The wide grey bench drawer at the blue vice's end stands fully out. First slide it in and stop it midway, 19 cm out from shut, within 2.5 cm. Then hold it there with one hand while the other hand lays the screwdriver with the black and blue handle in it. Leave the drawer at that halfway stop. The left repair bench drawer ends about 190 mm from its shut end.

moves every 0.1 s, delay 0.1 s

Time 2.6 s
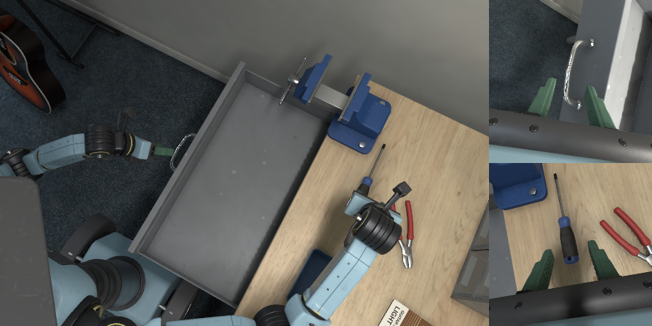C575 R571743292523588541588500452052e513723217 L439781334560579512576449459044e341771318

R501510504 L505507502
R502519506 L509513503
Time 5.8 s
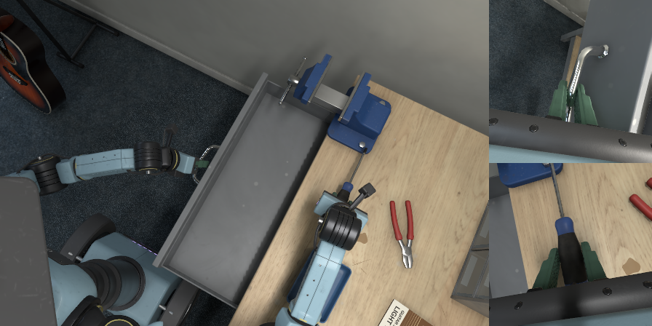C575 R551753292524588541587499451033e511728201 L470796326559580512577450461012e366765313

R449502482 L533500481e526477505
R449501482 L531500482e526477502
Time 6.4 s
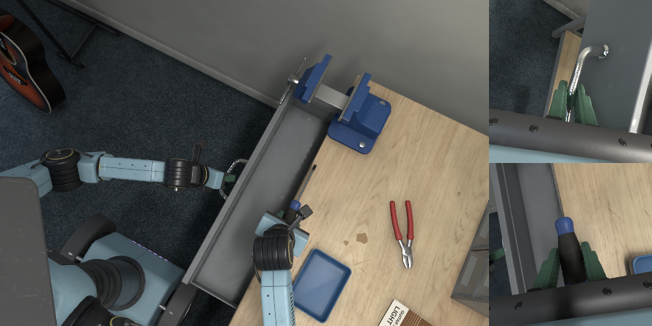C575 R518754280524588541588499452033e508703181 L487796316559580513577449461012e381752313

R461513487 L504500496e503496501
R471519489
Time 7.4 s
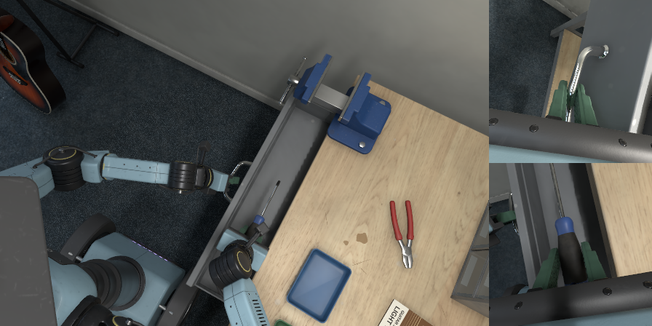C575 R501768274523588541588500452033e508700181 L489796316559580513577449461012e382750313

R498504502
R496510502
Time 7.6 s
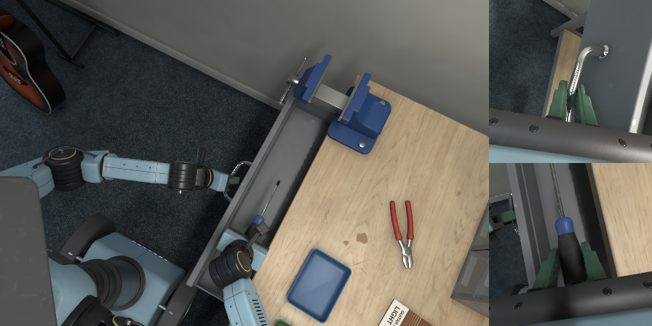C575 R500768274523588541588500452033e508703181 L489796316559580513577449461012e382750313

R496516502
R497523501
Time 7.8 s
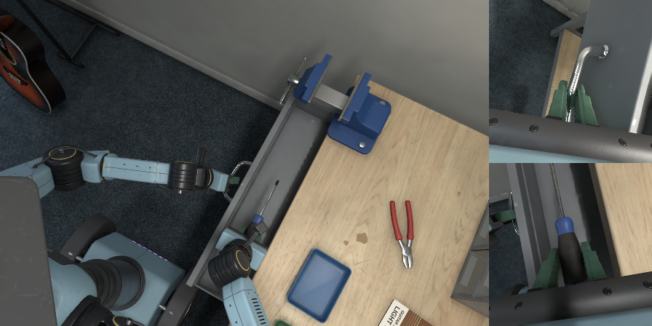C575 R500771274523588542588500452033e508708182 L489796316559580513577449461012e382750313

R499528501
R500530500
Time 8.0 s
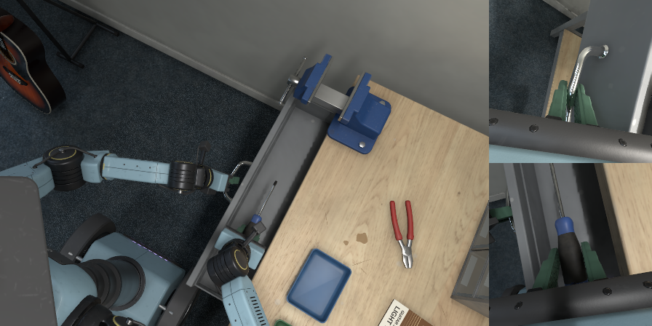C575 R499775275523588541588500452033e508711182 L489796316559580513577449461012e382750313

R500531500
R500531500
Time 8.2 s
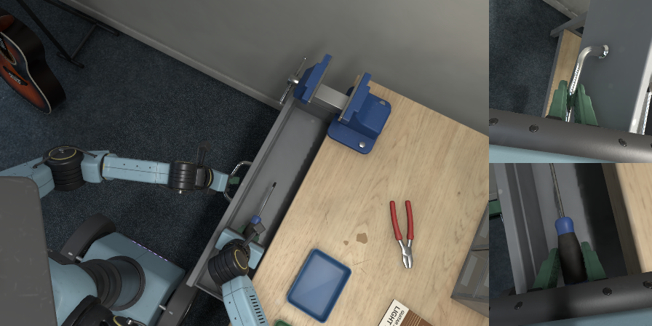C575 R499781275523588541588500452033e508716182 L489796316559580513577449461012e382750313

R500530499
R500527499
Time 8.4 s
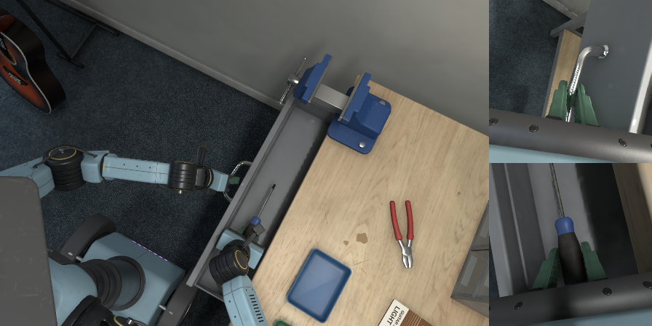C575 R499788275523588541588500452033e507722182 L489796316559580513577449461012e382750313

R500525499
R500520500
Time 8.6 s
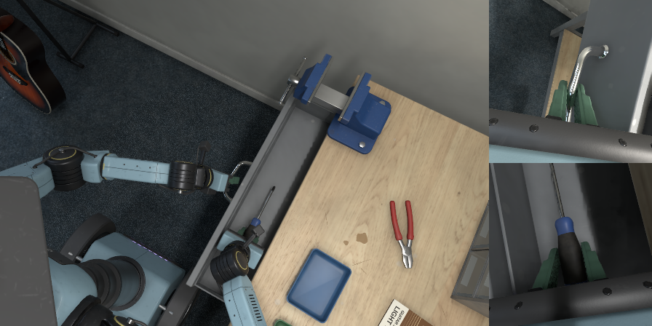C575 R499796275523588542588500452033e505728182 L489796316559580513577449461012e382750313

R500514500
R500509500
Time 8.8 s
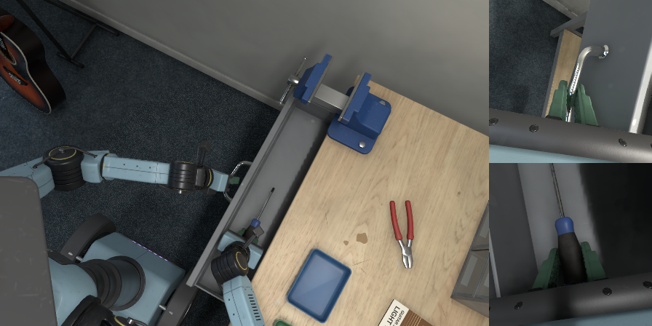C575 R499800275523588542588500452033e504731182 L489796316559580513577449461012e382750313

R500505500499500500518
hold
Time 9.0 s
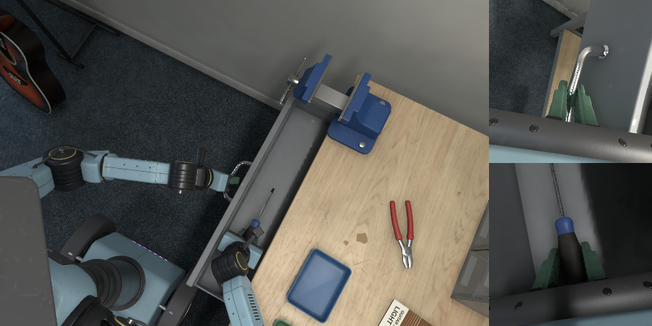C575 R499801275523588542588500452033e504732182 L489796316559580513577449461012e382750313

hold
hold
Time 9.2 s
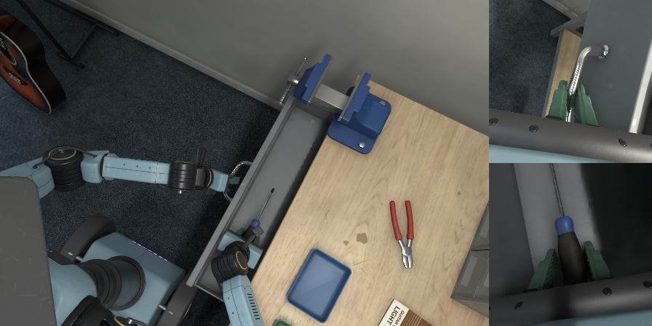C575 R499802275523588541588500452051e504733183 L489796316559580513577449461012e382750313

hold
hold
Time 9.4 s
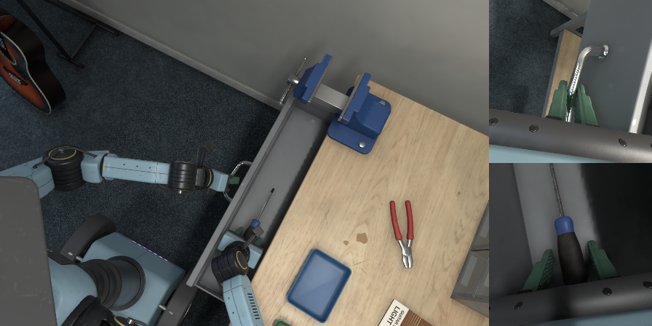C575 R499802275523588541588500452051e504733183 L489796316559580513577449461012e382750313

R500495500
R500489499
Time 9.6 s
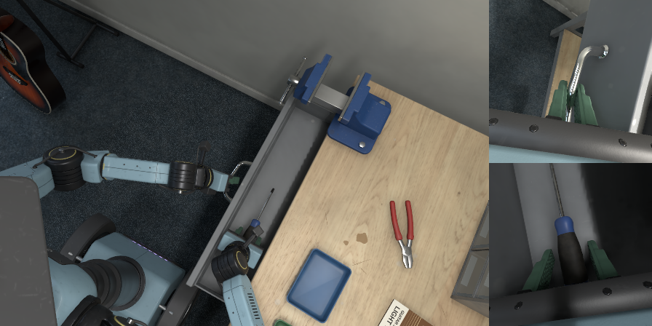C575 R499801275523588541588500452051e504732183 L489796316559580513577449461012e382750313

R500479500
R500470500 L501500498501502499532
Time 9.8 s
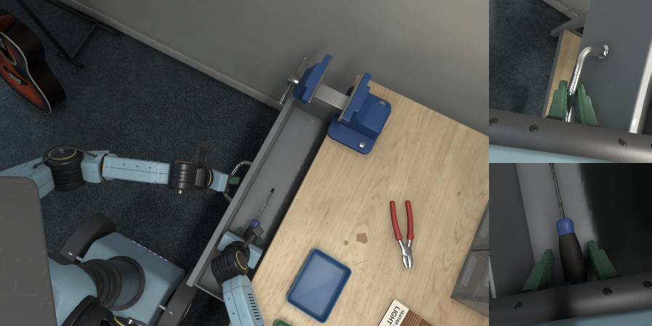C575 R499797275523588541588500452051e505729182 L489796316559580513577449461012e382750313

R500463500
R500458500
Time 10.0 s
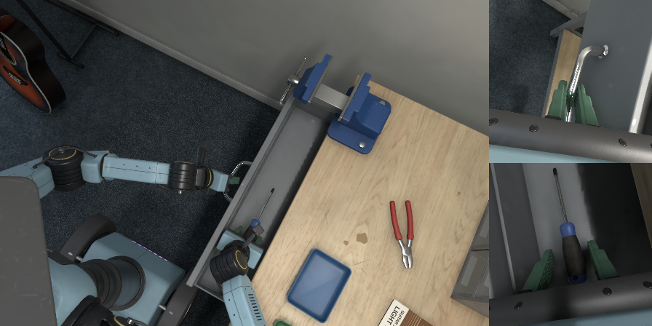C575 R499789275523588541588500452051e507723182 L489796315560579512576449460027e382751313

R500456500
R500456501 L501500500500501500500
